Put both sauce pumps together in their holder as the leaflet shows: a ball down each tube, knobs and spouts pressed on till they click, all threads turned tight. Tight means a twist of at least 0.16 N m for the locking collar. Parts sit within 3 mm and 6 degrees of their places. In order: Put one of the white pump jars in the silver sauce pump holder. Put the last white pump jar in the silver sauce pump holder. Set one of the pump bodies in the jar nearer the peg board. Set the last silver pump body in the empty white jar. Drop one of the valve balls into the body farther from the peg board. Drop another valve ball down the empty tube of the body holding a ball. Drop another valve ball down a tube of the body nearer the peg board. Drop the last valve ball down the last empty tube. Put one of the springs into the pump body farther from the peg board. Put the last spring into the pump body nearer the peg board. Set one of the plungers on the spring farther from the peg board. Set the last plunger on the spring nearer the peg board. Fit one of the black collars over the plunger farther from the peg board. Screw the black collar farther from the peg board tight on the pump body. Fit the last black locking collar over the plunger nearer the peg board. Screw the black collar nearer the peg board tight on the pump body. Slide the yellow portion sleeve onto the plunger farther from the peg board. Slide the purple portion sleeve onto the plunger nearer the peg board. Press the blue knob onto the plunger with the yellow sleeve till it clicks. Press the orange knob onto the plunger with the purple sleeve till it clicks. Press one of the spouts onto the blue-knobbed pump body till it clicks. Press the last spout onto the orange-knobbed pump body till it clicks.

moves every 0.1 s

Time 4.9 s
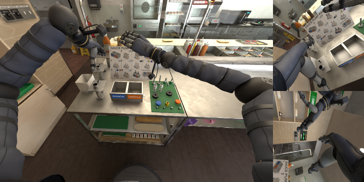C544 R492544382451525584426437476096t515488623i521606624m504606625r487607622l472604602e598549302 L452556361500600500493500400096t515536606i521370607m504370608r487369605l470377585e391547299

R484545502459501496500
R487535498468500490500
R491524494478498485500
R495517490485496483500e485494507
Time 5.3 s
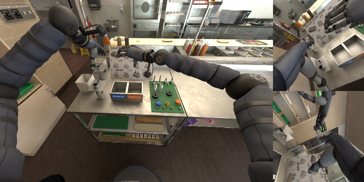C544 R486563380458568560418443507096t515488623i521606624m504606625r487607622l472604602e592548306 L452556361500600500494500400096t515536606i521370607m504370608r487369605l470377585e391547299

R497512488488494483500e487495505
R498510485489493483500e485494506
R499508482489491484500
R500506479490490486500
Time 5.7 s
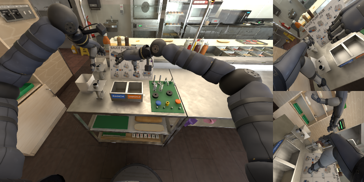C544 R486568373472586542406467505096t515488623i521606624m504606625r487607622l472604602e586545308 L452555361500600500493500400096t515536606i521370607m504370608r487369605l470377585e391547299

R501503478490489487500
R502501477491488488500e487496504
R502499477491488489500e488498503
R503498477491488490500e488497503
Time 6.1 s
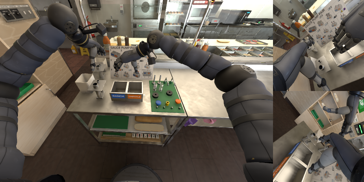C544 R487568362483595525402485491096t515488623i521606624m504606625r487607622l472604602e580542310 L452555361500600500493500400096t515536606i521370607m504370608r487369605l470377585e391546299

R504497478492488491500
R505496478493488492500
R505494480493489493500
R505494482494489494500
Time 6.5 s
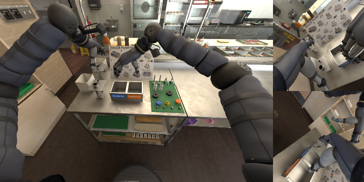C544 R489567352492599512403495474096t515488623i521606624m504606625r487607622l472604602e576540311 L452555361500600500493500400096t515536606i521370607m504370608r487369605l470377585e391546299

R505495484495490495500
R505495486495491496500
R505495487495492496500e492501502
R504495489496493497500
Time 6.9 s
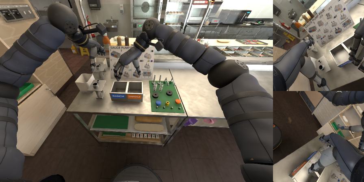C544 R492564346497600504408499461096t515488623i521606624m504606625r487607622l472604602e573539311 L452555361500600500493500400096t515536606i521370607m504370608r487369605l470377585e391546299

R503496491497494498500
R503497493498495498500
R502498495499497498500
R501498498499498499500
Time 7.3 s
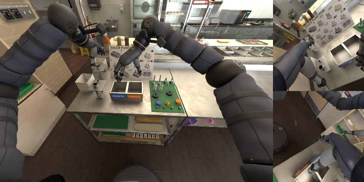C544 R493563342500600501411500454096t515488623i521606624m504606625r487607622l472604602e572539311 L452555361500600500493500400096t515536606i521370607m504370608r487369605l470377585e391546299

R501499499
hold
hold
hold
B500500504
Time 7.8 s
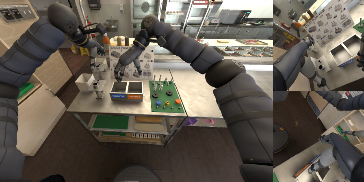C544 R493563342500600500412500453096t515488623i521606624m504606625r487607622l472604602e572539311 L452555361500600500493500400096t515536606i521370607m504370608r487369605l470377585e391546299

B500500514
B500500526
R498500500 L498500499 B500500537
R497500499 L497500499 B500500547
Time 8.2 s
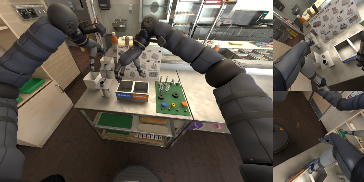C544 R493563342500600500412500453096t515488623i521606624m504606625r487607622l472604602e573539310 L452555361500600500494500400096t515536606i521370607m504370608r487369605l470377585e392546301

B500500556
B500500563
L499499499 B500500569
R499499500 B500500574
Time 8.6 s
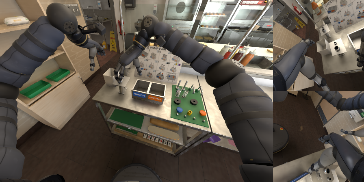C544 R493563342500600500412500453096t515488623i521606624m504606625r487607622l472604602e574539309 L452555361500600500493500400096t515536606i521370607m504370608r487369605l470377585e393547302

B500500576
B500500577
B500500576
B500500573
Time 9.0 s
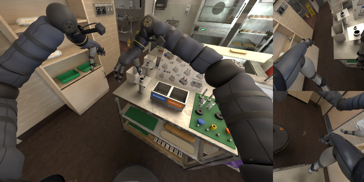C544 R493563342500600500412500453096t515488623i521606624m504606625r487607622l472604602e574539309 L452555361500600500493500400096t515536606i521370607m504370608r487369605l470377585e393546302

B500500568
B500500562
B500500555
L501500500 B500500546
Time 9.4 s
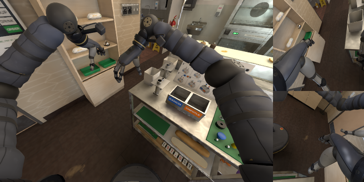C544 R493563342500600500412500453096t515488623i521606624m504606625r487607622l472604602e572539311 L452555361500600500493500400096t515536606i521370607m504370608r487369605l470377585e391546299

R502500500 B500500536
L502500500 B500500525
B500500514
R502500500 L503500500 B502500504
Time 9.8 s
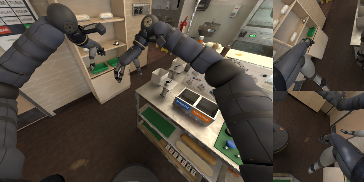C544 R493563342500600500412500453096t515488623i521606624m504606625r487607622l472604602e572539311 L452555361500600500493500400096t515536606i521370607m504370608r487369605l470377585e391547299

B511500500
B524500499
B536500499
B546500499
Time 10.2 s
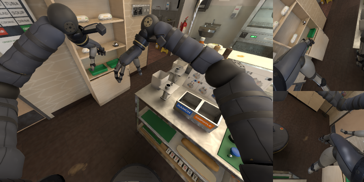C544 R493563342500600500412500453096t515488623i521606624m504606625r487607622l472604602e572539309 L452555361500600500493500400096t515536606i521370607m504370608r487369605l470377585e391547297

L500502504 B554500500
B558500500
B559500500
B558500499
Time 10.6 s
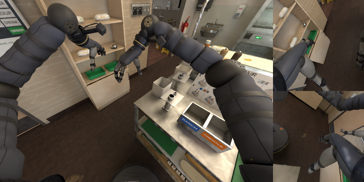C544 R493563342500600500412500453096t515488623i521606624m504606625r487607622l472604602e571539308 L452555361500600500493500400096t515536606i521370607m504370608r487369605l470377585e391547296

B554500499
B547500500
B537500500
B525500500
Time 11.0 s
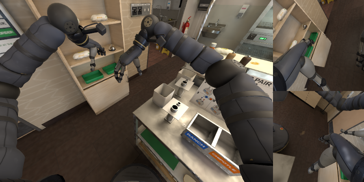C544 R493563342500600499412500453096t515488623i521606624m504606625r487607622l472604602e571539309 L452555361500600499493499400096t515536606i521370607m504370608r487369605l470377585e391546297

B512500500
B503500498
B500500493
B499500486
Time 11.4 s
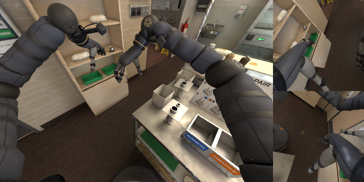C544 R493563342500600500412500453096t515488623i521606624m504606625r487607622l472604602e571539312 L452555361500600500493500400096t515536606i521370607m504370608r487369605l470377585e391547300

B500500479
R502501501 B500500473
R502500500 B500500467
L502499499 B500500461
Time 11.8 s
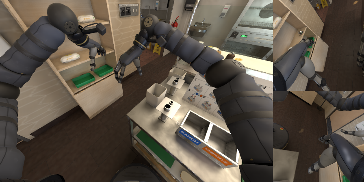C544 R493563342500600500412500453096t515488623i521606624m504606625r487607622l472604602e571539312 L452555361500600500493500400096t515536606i521370607m504370608r487369605l470377585e390547298

R501499499 B500500455
B500500450
B500500445
R501500500 B500500440
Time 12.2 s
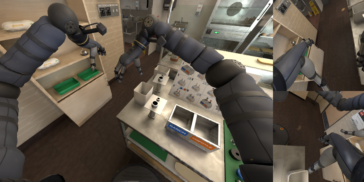C544 R494563342500600500412500453096t515488623i521606624m504606625r487607622l472604602e570539313 L452555361500600500493500400096t515536606i521370607m504370608r487369605l470377585e389546297

R501500499500501500500 B500500435
B500500432
R501500500 L501500500 B500500428
L501500500 B500500425
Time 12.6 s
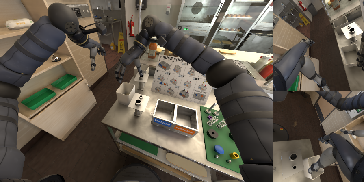C544 R494563342500600500411500454096t515488623i521606624m504606625r487607622l472604602e570539313 L452555361500600500493500400096t515536606i521370607m504370608r487369605l470377585e389546296

B500500423
B500500421
B500500418
B500500417
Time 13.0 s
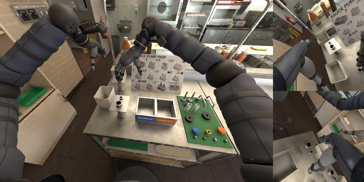C544 R494563342500600500411500454096t515488623i521606624m504606625r487607622l472604602e569539313 L453555361500600500493500400096t515536606i521370607m504370608r487369605l470377585e389546296

B500500417
B500500417
B500500417
B500500418
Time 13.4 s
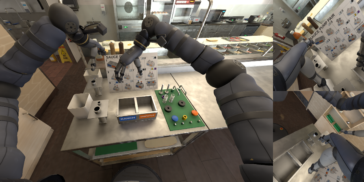C544 R494563342500600500411500454096t515488623i521606624m504606625r487607622l472604602e569539313 L453555361500600500493500400096t515536606i521370607m504370608r487369605l470377585e389546296

B500500420
B500500422
B500500424
B500500427
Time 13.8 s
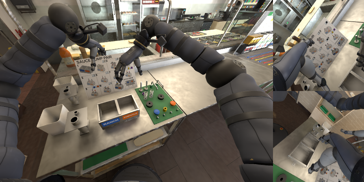C544 R494563342500600500411500454096t515488623i521606624m504606625r487607622l472604602e570539313 L453555361500600500493500400096t515536606i521370607m504370608r487369605l470377585e389546296

B500500431
B500500435
B500500439
B500500443
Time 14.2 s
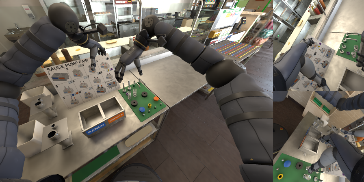C544 R494563342500600500411500454096t515488623i521606624m504606625r487607622l472604602e570539313 L453555361500600500493500400096t515536606i521370607m504370608r487369605l470377585e389546297

B500500449
B500500454
B500500460
R499499499 L499500499 B500500466
